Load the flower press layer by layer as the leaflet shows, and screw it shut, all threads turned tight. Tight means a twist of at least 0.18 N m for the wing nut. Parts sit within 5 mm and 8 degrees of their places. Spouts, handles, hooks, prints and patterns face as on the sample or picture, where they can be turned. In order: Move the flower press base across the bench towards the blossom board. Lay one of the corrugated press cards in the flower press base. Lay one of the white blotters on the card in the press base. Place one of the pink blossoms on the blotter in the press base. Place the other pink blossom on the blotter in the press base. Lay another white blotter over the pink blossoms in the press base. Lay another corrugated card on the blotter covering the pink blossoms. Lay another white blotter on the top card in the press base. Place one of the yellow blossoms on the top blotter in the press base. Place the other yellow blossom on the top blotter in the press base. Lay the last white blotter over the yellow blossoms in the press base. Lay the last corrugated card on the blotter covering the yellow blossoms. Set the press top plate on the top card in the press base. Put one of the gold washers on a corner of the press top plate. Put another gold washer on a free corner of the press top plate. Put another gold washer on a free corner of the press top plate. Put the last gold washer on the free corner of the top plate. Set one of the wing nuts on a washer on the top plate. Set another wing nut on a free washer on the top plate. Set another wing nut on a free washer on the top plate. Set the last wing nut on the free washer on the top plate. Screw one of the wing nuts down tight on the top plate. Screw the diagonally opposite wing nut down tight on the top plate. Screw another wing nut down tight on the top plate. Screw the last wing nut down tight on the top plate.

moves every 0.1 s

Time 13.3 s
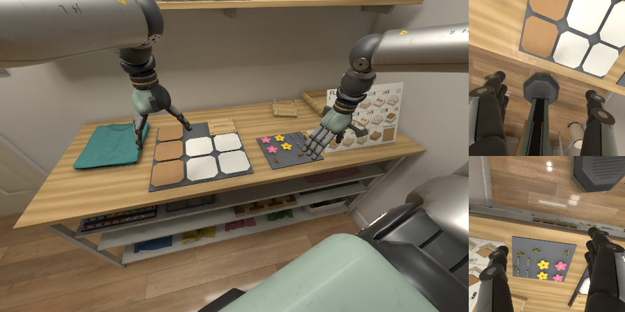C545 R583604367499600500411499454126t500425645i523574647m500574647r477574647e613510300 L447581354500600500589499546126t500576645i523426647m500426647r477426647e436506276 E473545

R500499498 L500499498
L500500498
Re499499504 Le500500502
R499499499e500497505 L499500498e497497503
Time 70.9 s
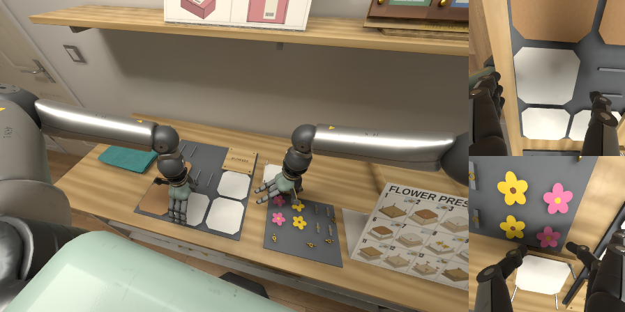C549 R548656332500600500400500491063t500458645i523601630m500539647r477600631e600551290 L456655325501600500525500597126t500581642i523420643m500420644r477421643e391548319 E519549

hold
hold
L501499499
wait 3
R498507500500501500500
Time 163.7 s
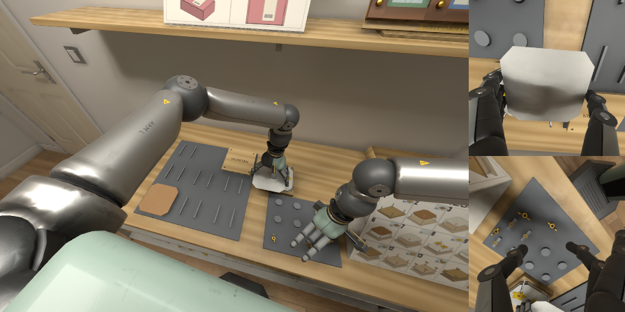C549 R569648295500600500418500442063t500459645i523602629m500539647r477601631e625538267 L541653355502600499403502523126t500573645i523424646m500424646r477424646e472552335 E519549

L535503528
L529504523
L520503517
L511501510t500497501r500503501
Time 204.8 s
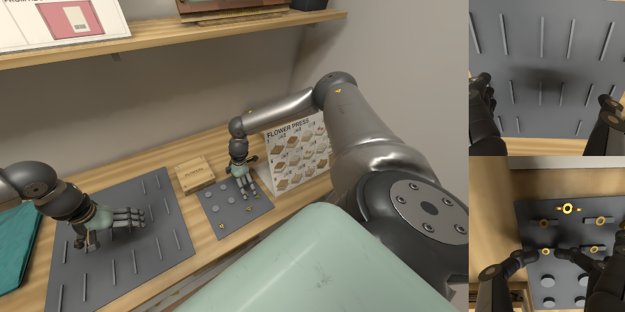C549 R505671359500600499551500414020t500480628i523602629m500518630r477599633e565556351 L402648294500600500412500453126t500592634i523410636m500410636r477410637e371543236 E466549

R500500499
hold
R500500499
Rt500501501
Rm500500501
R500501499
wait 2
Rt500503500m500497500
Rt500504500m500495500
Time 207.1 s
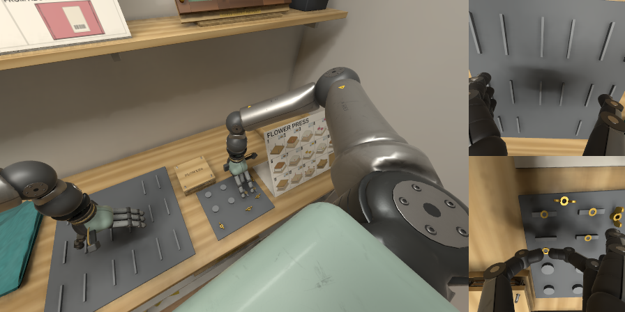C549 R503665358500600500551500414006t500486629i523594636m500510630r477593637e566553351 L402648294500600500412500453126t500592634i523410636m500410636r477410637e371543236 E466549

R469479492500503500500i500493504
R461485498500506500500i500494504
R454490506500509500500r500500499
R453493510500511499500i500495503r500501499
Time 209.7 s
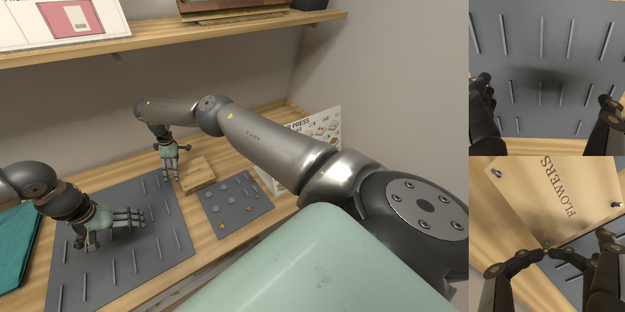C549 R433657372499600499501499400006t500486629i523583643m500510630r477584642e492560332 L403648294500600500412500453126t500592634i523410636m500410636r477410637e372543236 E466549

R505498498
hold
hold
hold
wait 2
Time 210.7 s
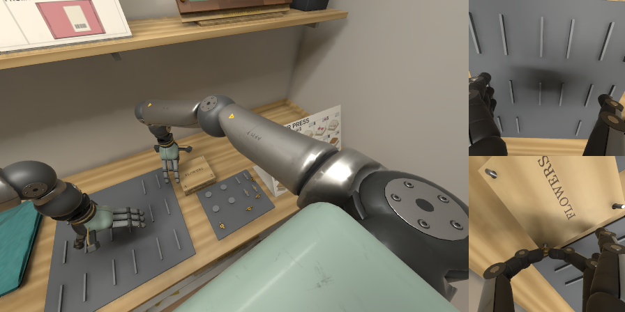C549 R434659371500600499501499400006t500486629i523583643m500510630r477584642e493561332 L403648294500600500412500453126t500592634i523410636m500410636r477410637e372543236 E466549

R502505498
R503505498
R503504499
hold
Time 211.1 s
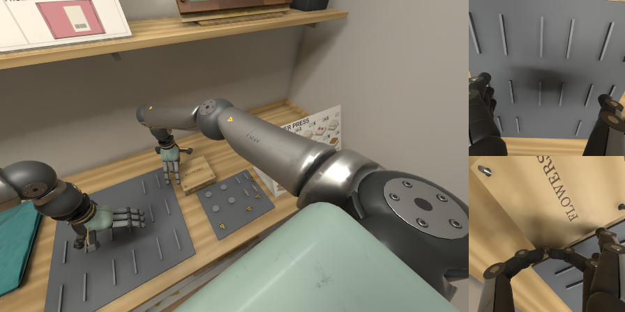C549 R434661371499600499501499400006t500486629i523583642m500510630r477584642e492563332 L403648294500600500412500453126t500592634i523410636m500410636r477410637e372543236 E466549

hold
R502499498
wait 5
Rt500502499m500497499
Rt500499500i500501500m500499500
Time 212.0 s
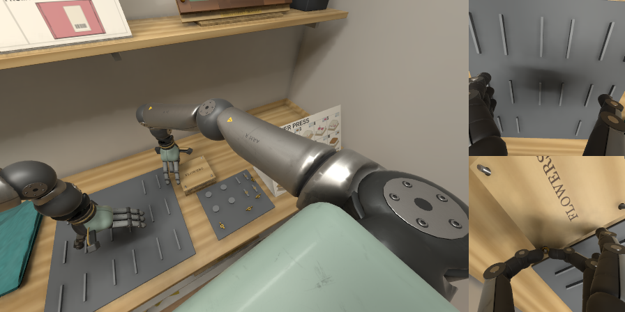C549 R434661371499600499501499400006t500486629i523583642m500510631r477584642e492563331 L403648294500600500412500453126t500592634i523410636m500410636r477410637e372543236 E466549

Ri500501500m500501500
Ri500499500
Rt500498500i500499500m500502500
R503498498m500502500
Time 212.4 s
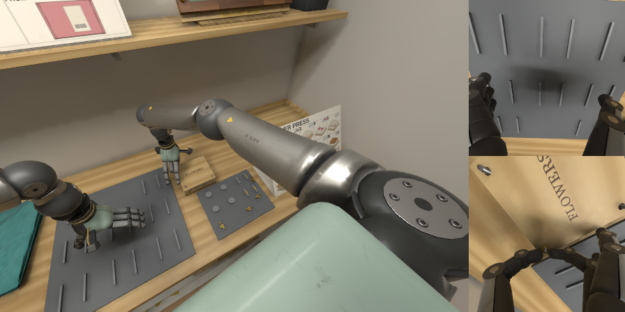C549 R434661371499600499501499400007t500485629i523583642m500510631r477584642e492563331 L403648294500600500412500453126t500592634i523410636m500410636r477410637e372543236 E466549

R503491498t500495500i500501499m500506500r500501499
R504484498i500510494m500507500r500510494
R513480495500498500500i500514491r500513491
R524481489500497500500i500514491r500512491
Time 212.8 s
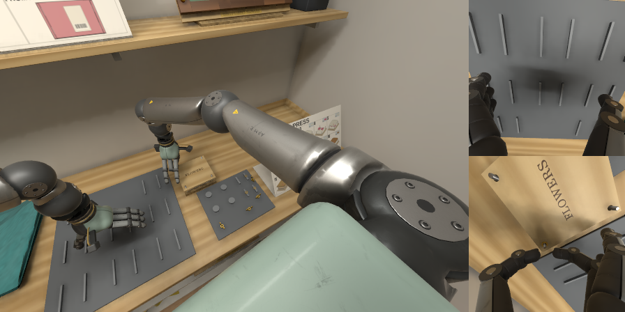C549 R436656370500600499502499400018t500481629i523591638m500517631r477592638e497558336 L403648294500600500412500453126t500592634i523410636m500410636r477410637e372543236 E466549

R536489485500495500500i500510493r500509493
R544499480500493501500i500506495r500507495
R547504478500492500500
R548504477500492500500i500501499
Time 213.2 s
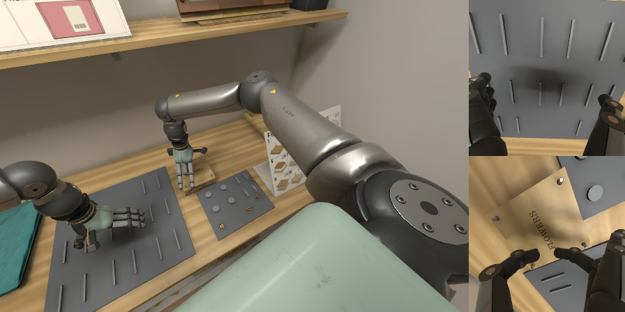C549 R453654363499600500511500401020t500480629i523600632m500518631r477602630e520554348 L402648294500600500412500453126t500592634i523410636m500410636r477410637e371543236 E466549

R547503477499492500500r500501499e545498512
R547504477499492500500e542497509
R548504478499492500500i500504497
R548504478499492500500r500502498
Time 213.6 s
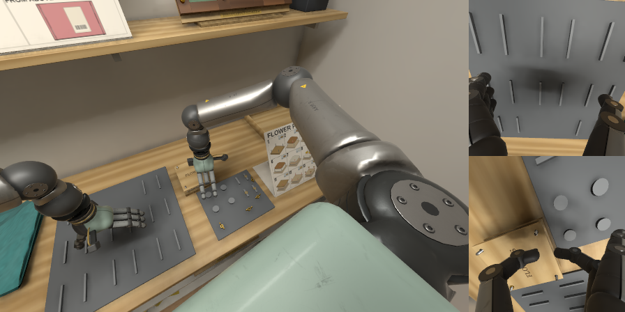C549 R473656353499600500523500403020t500480629i523601631m500518631r477601631e541554352 L402649294500600500412500453126t500592634i523410636m500410636r477410637e372543236 E466549

R548504478500492499500i500502498
R548504478500492499500
R547504478500492500500
R547505480500492500500
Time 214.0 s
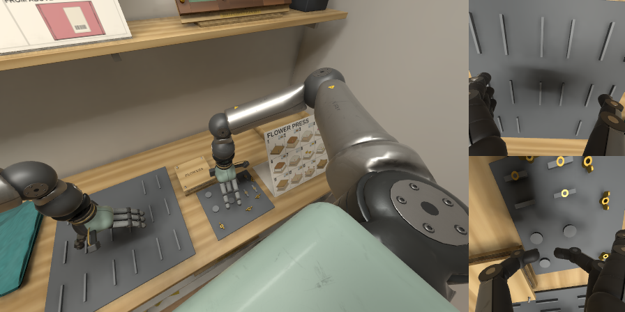C549 R494658344499600500535500406020t500480629i523603629m500518631r477601631e561555352 L402649294500600500412500453126t500592634i523410636m500410636r477410637e371543236 E466549

R544507487499494500500e539501492
R539508496499496500500e533499491
R529508502e525502492
R521507505
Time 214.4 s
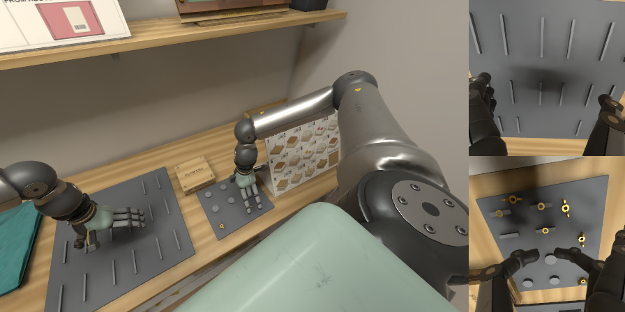C549 R511661341499600499541500409020t500480629i523603629m500518631r477601631e576555348 L402648294500600500412500453126t500592634i523410636m500410636r477410637e371543236 E466549

R510504503500500499500
hold
R500499499
hold
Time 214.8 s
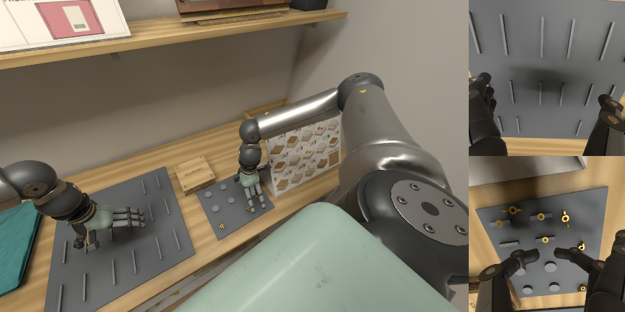C549 R514663342499600499541499409020t500480629i523603629m500518631r477601631e578555347 L402648294500600500412500453126t500592634i523410636m500410636r477410637e371543236 E466549

hold
hold
R499499499
R497499500
hold
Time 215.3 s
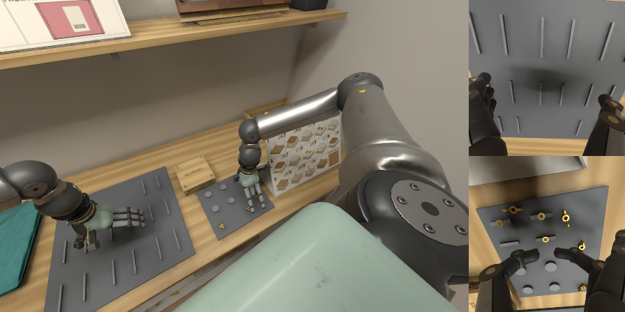C549 R513662343500600499541499409020t500480629i523603629m500518631r477601631e578555347 L402648294500600500412500453126t500592634i523410636m500410636r477410637e371543236 E466549

hold
hold
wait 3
R502505499500503500500
R504511500500506500500
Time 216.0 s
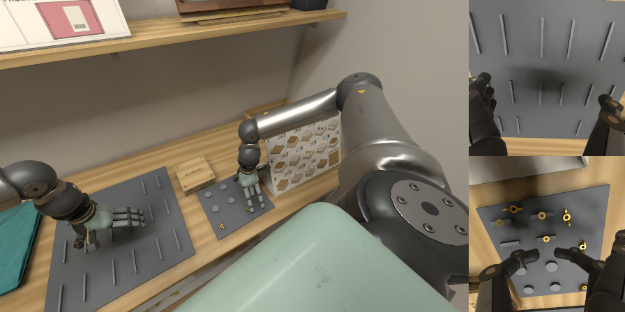C549 R513663343500600499540499408020t500480629i523603629m500518631r477601631e578556347 L402648294500600500412500453126t500592634i523410636m500410636r477410637e371543236 E466549

R504513500
R502513499
R500511499
R500510499
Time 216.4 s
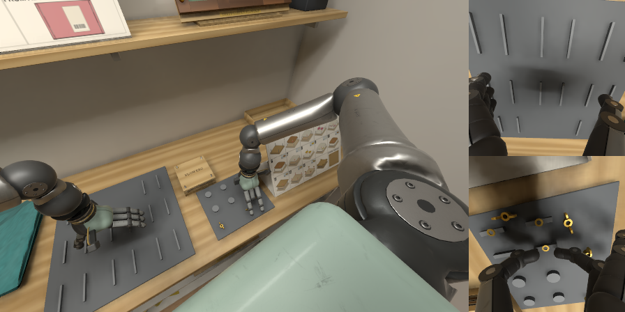C549 R514669343500600499536499407020t500480629i523603629m500518631r477601631e577558347 L402648294500600500412500453126t500592634i523410636m500410636r477410637e371543236 E466549

hold
R500501499
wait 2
Rt500502500m500499500r500502498
Rt500505500m500495500
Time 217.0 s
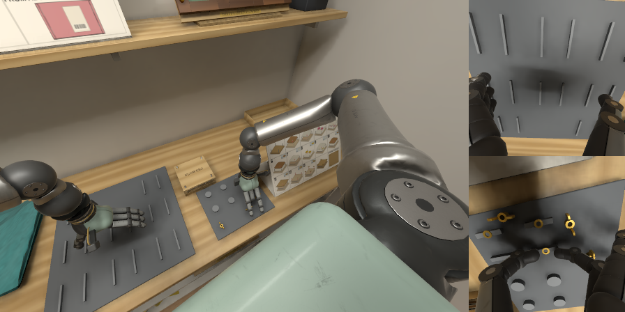C549 R514671343500600499536499407020t500480629i523603629m500518630r477601631e577559347 L402648294500600500412500453126t500592634i523410636m500410636r477410637e371543236 E466549

hold
Rm500496500
Rt500503500m500496500
Rm500496501
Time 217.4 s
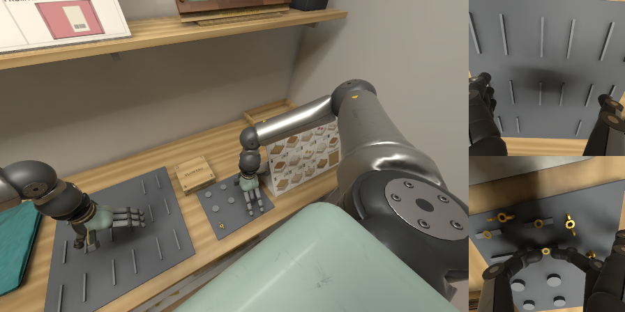C549 R514671343500600499536499407010t500485628i523603629m500513630r477600631e577559347 L402648294500600500412500453126t500592634i523410636m500410636r477410637e371543236 E466549

Rt500503501m500496501
Rt500504500m500496500
Rt500504500m500495500
Rt500500499i500499501m500497498r500502498
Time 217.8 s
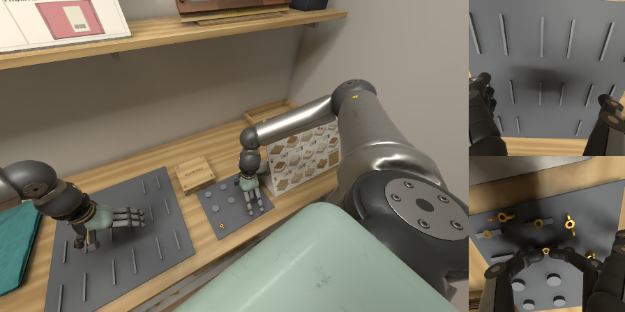C549 R514671343500600499536499407005t500487629i523603629m500510631r477600631e577559347 L402648294500600500412500453126t500592634i523410636m500410636r477410637e371543236 E466549

Rt500502498i500494505m500495497r500499501
Rr500496503
R500499499t500503498i500494505m500494497r500495504
R500493499i500494505r500495504
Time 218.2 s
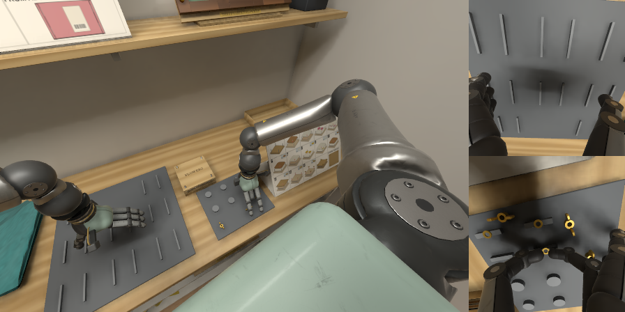C549 R514671343500600499536499407006t500486629i523598633m500510631r477597634e577559347 L402648294500600500412500453126t500592634i523410636m500410636r477410637e371543236 E466549

R499487498i500494505r500494505
R490482494i500493505r500496503
R481480489i500497502
R471482487
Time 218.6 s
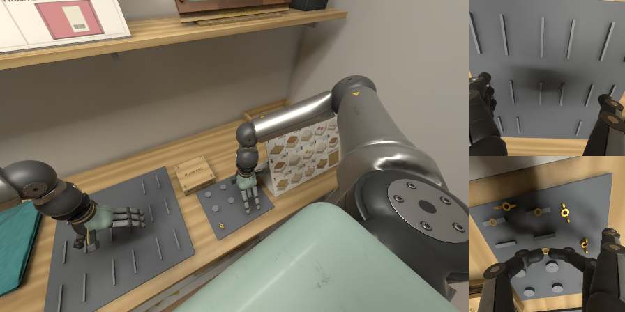C549 R510664341499600499536499407005t500486629i523590639m500509631r477592638e574557348 L402648294500600500412500453126t500592634i523410636m500410636r477410637e371543236 E466549

R464485490501499500500i500499501e462494510
R464489504500493500500e462491509
R465491521500486500500
R467491533500483500500i500501499
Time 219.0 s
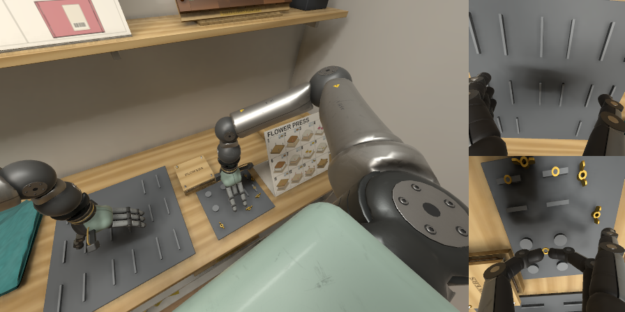C549 R495658343500600499546499411005t500486629i523590640m500509631r477592638e560553352 L402648294500600500412500453126t500592634i523410636m500410636r477410637e371543236 E466549

R468491538500482500500
R469493540500482500500
R469493540500482500500
R468492540501481501500e462494498
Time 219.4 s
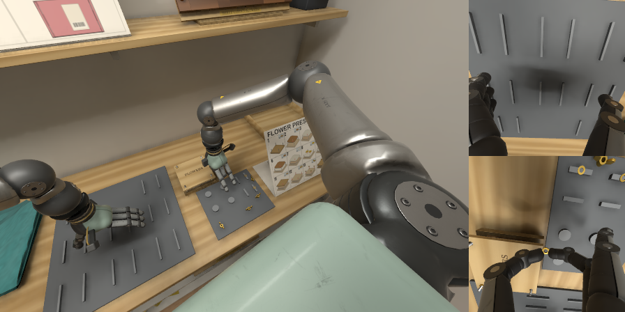C549 R482656358500600499566499425005t500486629i523587641m500509631r477592638e546550353 L402647294500600500412500453126t500592634i523410636m500410636r477410637e371543236 E466549

R467492541501481501500e459492497
R469492540501482500500
R470494539500482500500
R474498533500485500500
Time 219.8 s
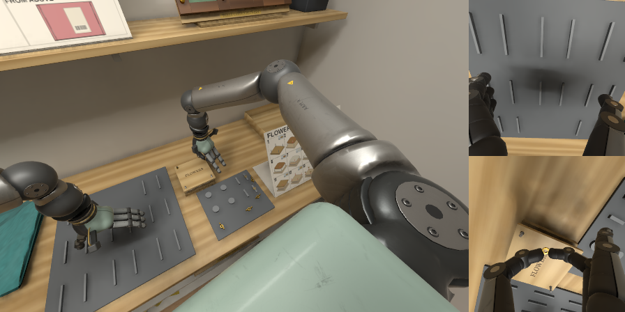C549 R468654377500600499585500447005t500486629i523587641m500509631r477592638e527550350 L402649294500600500412500453126t500592634i523410636m500410636r477410637e371543236 E466549

R480501525501489500500
R489507514501493501500
R498511504501498501500
R502508500
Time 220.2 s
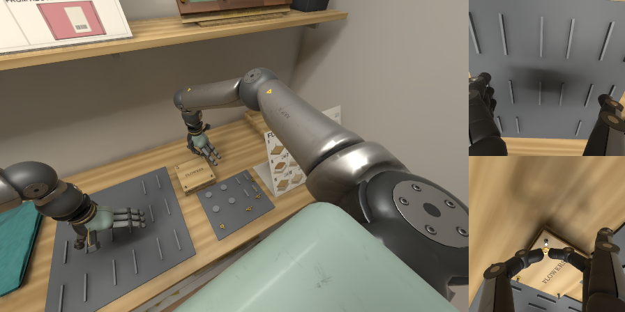C549 R461657386499600499592500460005t500486629i523587641m500509630r477592638e517553347 L403649294500600500412500453126t500592634i523410636m500410636r477410637e372543236 E466549

hold
hold
hold
hold
hold
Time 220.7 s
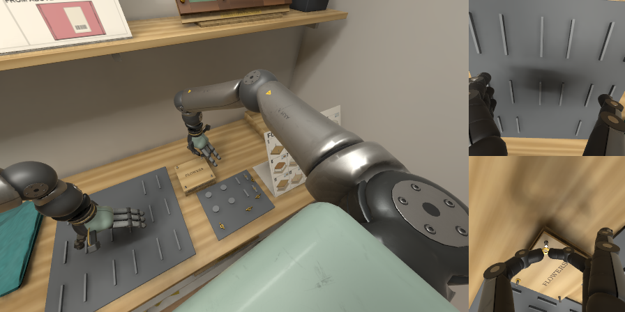C549 R460658386499600499591500460005t500486629i523587641m500509630r477592638e517553347 L402649294500600500412500453126t500592634i523410636m500410636r477410637e372543236 E466549

R502499498
hold
hold
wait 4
R502503500
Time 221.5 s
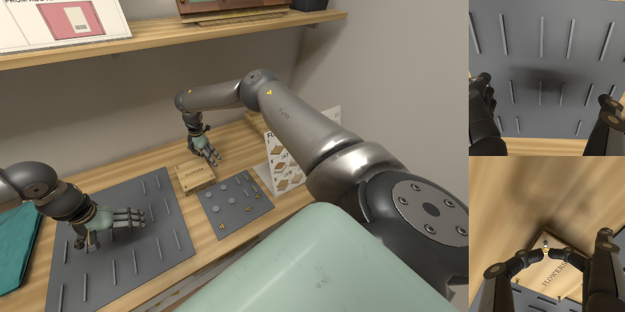C549 R461658386499600499591501459005t500486629i523587641m500509630r477592638e518553347 L402649294500600500412500453126t500592634i523410636m500410636r477410637e372543236 E466549

R502507500
R501508499
R501506499
R501503500
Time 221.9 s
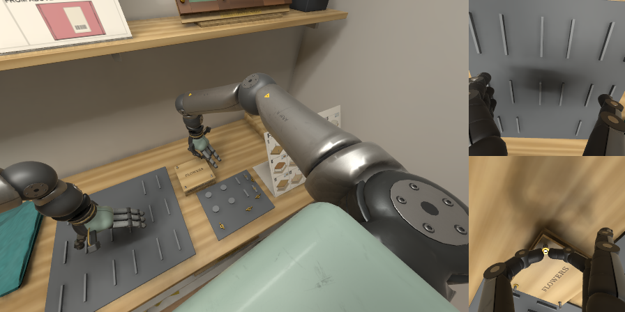C549 R461661386499600499591500460005t500486629i523587641m500509630r477592638e517555347 L402649294500600500412500453126t500592634i523410636m500410636r477410637e372543236 E466549

hold
hold
hold
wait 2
Rt500502499i500502499m500497499
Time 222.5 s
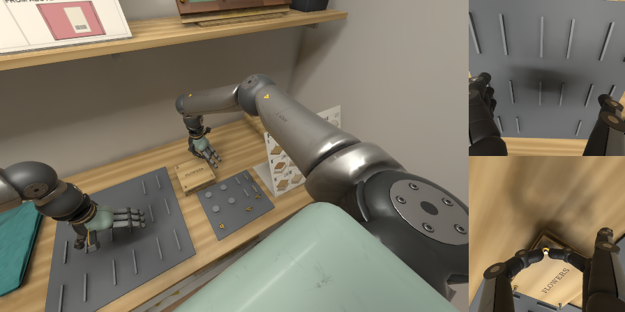C549 R461661386499600499591501459005t500486629i523587641m500509630r477592638e516556347 L402649294500600500412500453126t500592634i523410636m500410636r477410637e372543236 E466549

Rt500501500i500501500m500499500
Rt500499500m500501500
hold
R501499498t500498500m500502500
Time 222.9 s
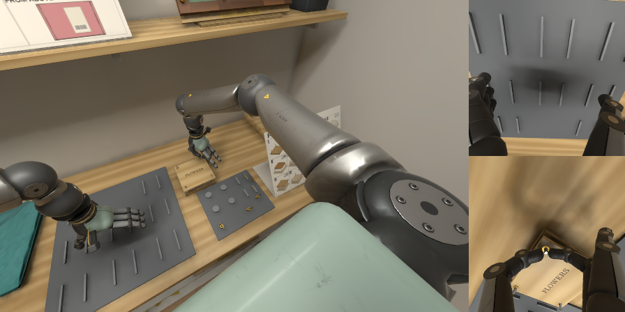C549 R461661386499600499591501459006t500486629i523587642m500510631r477592638e516556347 L402649294500600500412500453126t500592634i523410636m500410636r477410637e372543236 E466549

R501498498t500495500i500507495m500506500r500505496
R501491498t500494500i500512491m500508500r500507495
R503484498t500496500i500510493r500507494
R509480495500503500500r500507494
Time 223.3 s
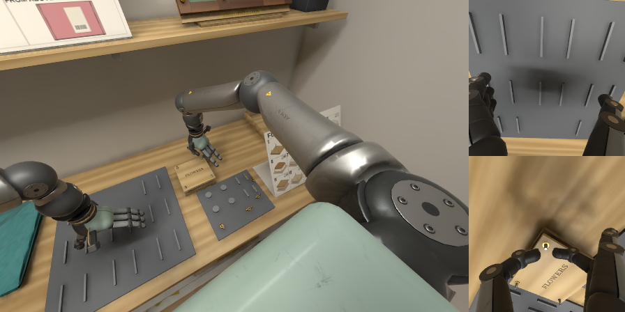C549 R461659386499600499591501459016t500482629i523592638m500516631r477597634e518553347 L403649294500600500412500453126t500592634i523410636m500410636r477410637e372543236 E466549

R517481490500506500500i500509492r500504496
R529490484500511500500r500507494
R540501477500515500500i500504497r500504496
R544505475500516500500r500504496
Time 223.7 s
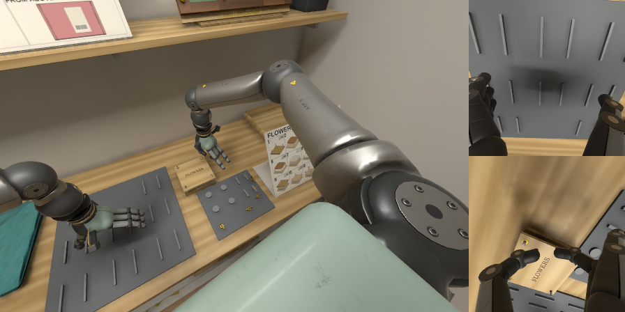C549 R473654380499600500584501445020t500480629i523598633m500518631r477601631e535550352 L403649294500600500412500453126t500592634i523410636m500410636r477410637e372543236 E466549

R544506475499516500500i500504496
R545506474499517500500i500503497r500501499
R544506474500517500500
R543506476500517500500
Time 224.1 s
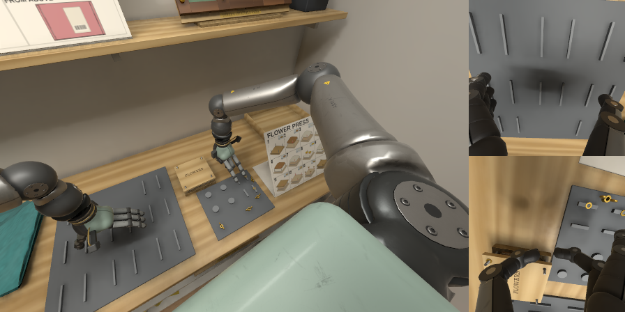C549 R491657369499600500567501426020t500480629i523602630m500518631r477602629e556552352 L402649294500600500412500453126t500592634i523410636m500410636r477410637e371543236 E466549

R544508478499516500500e539504494 Le501502502
R540509487499512500500
R535509496500508500500
R527509501
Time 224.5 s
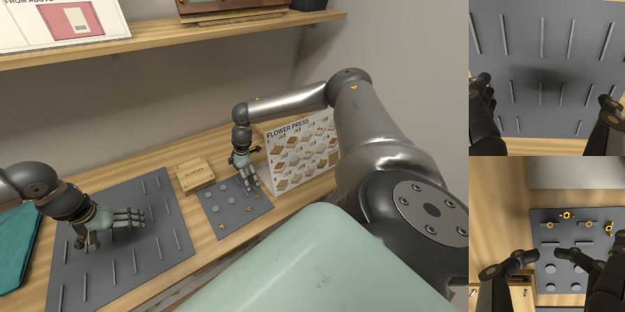C549 R507660363499600500553500415020t500480629i523602629m500518631r477602629e573554349 L402649294500600500412500453126t500592634i523410636m500410636r477410637e371544236 E466549

R518507504500501499500
R509503503
hold
hold
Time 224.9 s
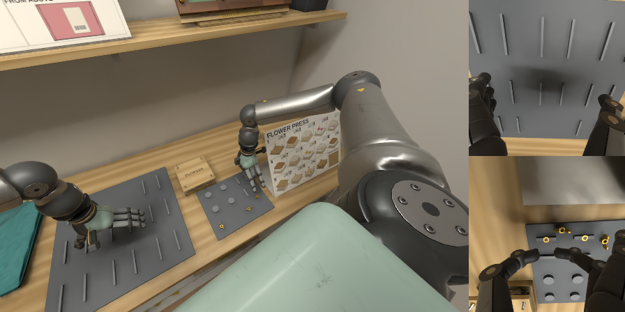C549 R514663365500600500551500414020t500480629i523602629m500518631r477602629e576554348 L402649294500600500412500453126t500592634i523410636m500410636r477410637e371544236 E466549

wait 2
R499499499
hold
R499499499
hold
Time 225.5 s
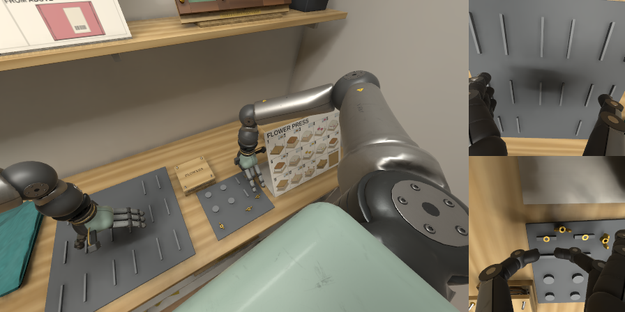C549 R514663365500600500551500414020t500480629i523602629m500518631r477602629e576554348 L402649294500600500412500453126t500592634i523410636m500410636r477410637e371544236 E466549

hold
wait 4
R502505500
R503511500
R503513499
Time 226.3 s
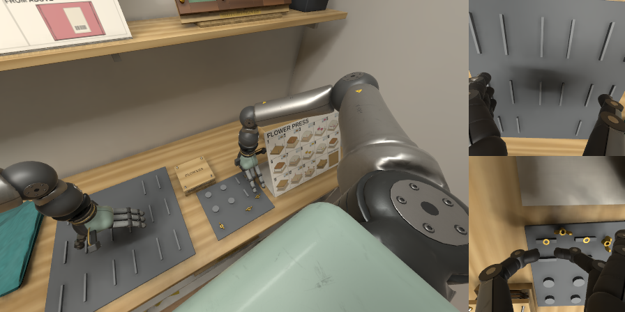C549 R515665365500600500551500414020t500480629i523602629m500518631r477602629e576556348 L402649294500600500412500453126t500592634i523410636m500410636r477410637e371544236 E466549

R501512499
R500512499
R500510499
R501505499
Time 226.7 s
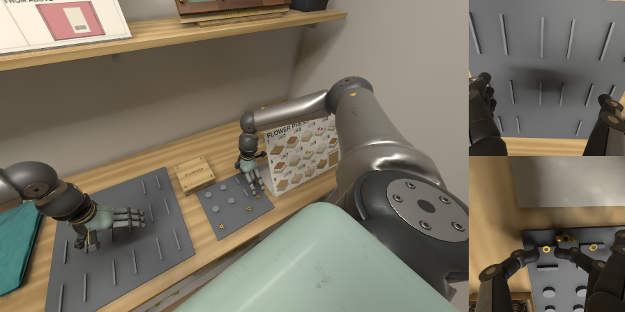C549 R515671365500600500551500414020t500480629i523602629m500518631r477602629e575558348 L402649294500600500412500453126t500592634i523410636m500410636r477410637e371544236 E466549

hold
R500499499
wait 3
R500500499
hold
R500501499
hold
R500500499
hold
hold
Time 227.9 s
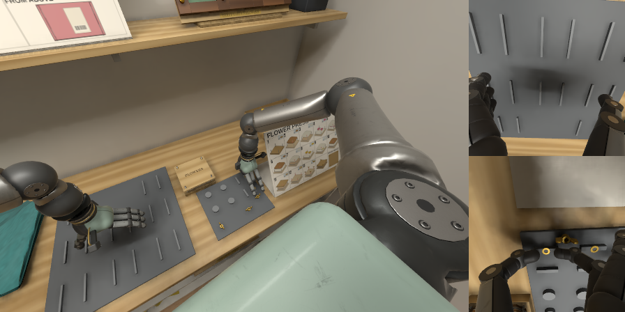C549 R515672365500600500551500414020t500480629i523602629m500518630r477602629e574558348 L402649294500600500412500453126t500592634i523410636m500410636r477410637e371544236 E466549

Rt500503500m500497500
Rt500505500m500495500
hold
Rm500496500
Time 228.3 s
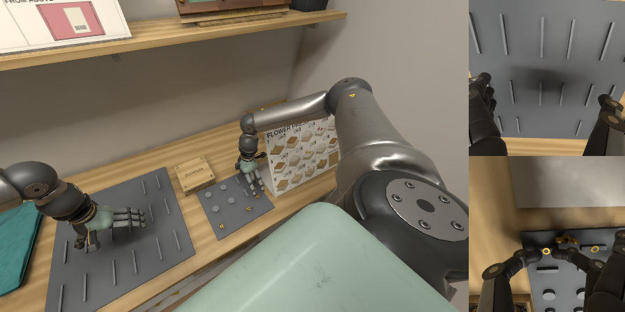C549 R515672365500600500551500414012t500484628i523602629m500514630r477602629e574558348 L402649294500600500412500453126t500592634i523410636m500410636r477410637e371544236 E466549

Rt500503501m500496501
Rm500496501
Rt500503500m500496500
Rt500504500m500495500
Rt500500499m500498499
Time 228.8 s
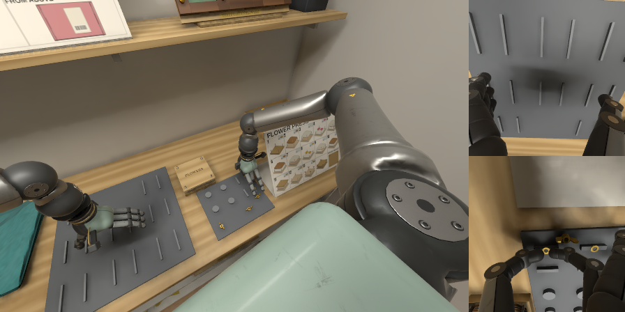C549 R515671365500600500551500414006t500487629i523602629m500510631r477602629e574558348 L402649294500600500412500453126t500592634i523410636m500410636r477410637e371544236 E466549

Rt500502498i500496503m500495497r500496503
R501497499i500494505r500494505
R501490499t500503498i500494505m500494497r500494505
R496482496i500494505r500494505
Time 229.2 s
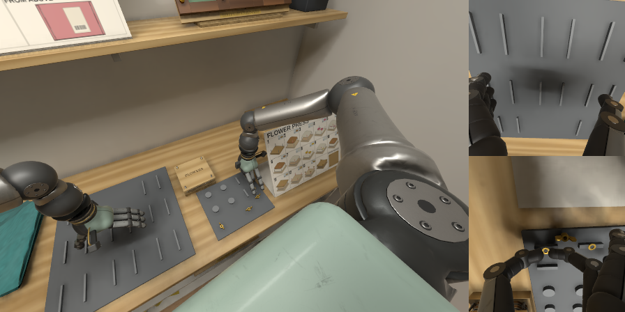C549 R515670365500600500551500414006t500486629i523597633m500510630r477597633e575558348 L402649294500600500412500453126t500592634i523410636m500410636r477410637e371544236 E466549

R488476492i500494505r500494505
R476475488i500493505r500493504
R465479485i500493504r500493504
R457485485r500493504
